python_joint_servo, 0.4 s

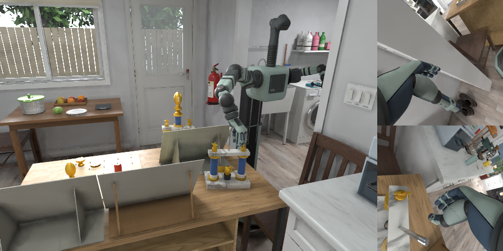R joints 125 50 -24 47 -36 -48 -40, 492 -604 1044, -14 -4 -99, 95 28 -14, 22, tips 13 22 104, 17 57 105, 3 57 105, -10 57 103. L joints 98 132 100 136 72 -27 -117, 218 400 1048, 0 1 -100, -77 64 0, 81, tips 13 10 103, 18 -89 104, 3 -90 105, -11 -90 102. Torso joints 811. Base. Camera 1313 -1290 1507, -83 43 -34, 46 89 1
right.servo_j([2.187, 0.877, -0.427, 0.827, -0.630, -0.839, -0.706])
right.gripper.move(0.022)
right.move_thumb(0.013, 0.022, 0.104)
right.move_index(0.017, 0.057, 0.105)
right.move_middle(0.003, 0.057, 0.105)
right.move_ring(-0.010, 0.057, 0.103)
left.servo_j([1.713, 2.306, 1.746, 2.370, 1.262, -0.478, -2.047])
left.gripper.move(0.081)
left.move_thumb(0.013, 0.010, 0.103)
left.move_index(0.018, -0.089, 0.104)
left.move_middle(0.003, -0.090, 0.105)
left.move_ring(-0.011, -0.090, 0.102)
torso.move(0.811)
base.move(0.000, 0.000, 0.000)

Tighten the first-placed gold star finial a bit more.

right.servo_j([2.166, 0.898, -0.390, 0.807, -0.779, -0.962, -0.863])
right.gripper.move(0.023)
right.move_thumb(0.013, 0.022, 0.105)
right.move_index(0.018, 0.057, 0.105)
